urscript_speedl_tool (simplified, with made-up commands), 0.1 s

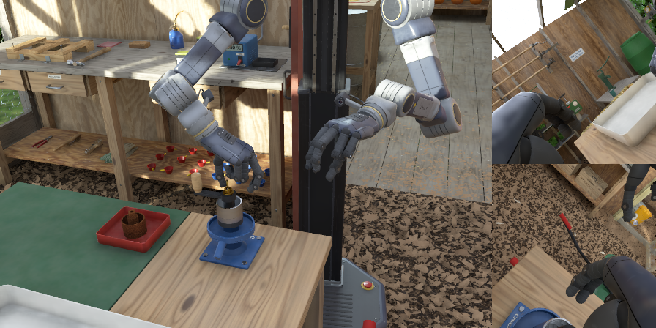R -46 550 945, 0 100 0, 96 0 -27, 50, tips 17 12 124, 24 77 125, 6 77 125, -10 40 66, -22 39 60. L 126 471 851, -46 76 -45, 55 64 53, 52, tips 15 -13 125, 24 -81 126, 7 -81 125, -10 -40 66, -22 -39 59. Base. Camera 723, -2 47 88, 100 5 0

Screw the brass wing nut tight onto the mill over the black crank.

right: speedl(in_tool([-0.025, -0.029, 0.005, 0.00, 0.00, 0.00]), a=5)
right: rq_move(138)
right: set_thumb([0.000, 0.000, 0.000])
right: set_index([0.000, 0.000, 0.000])
right: set_middle([0.000, 0.000, 0.000])
right: set_ring([0.000, 0.000, 0.000])
right: set_little([0.000, 0.000, 0.000])
left: speedl(in_tool([0.000, 0.000, 0.000, 0.00, 0.00, 0.00]), a=5)
left: rq_move(116)
left: set_thumb([0.000, 0.000, 0.000])
left: set_index([0.000, 0.000, 0.000])
left: set_middle([0.000, 0.000, 0.000])
left: set_ring([0.000, 0.000, 0.000])
left: set_little([0.000, 0.000, 0.000])
set_base([0.000, 0.000, 0.00])
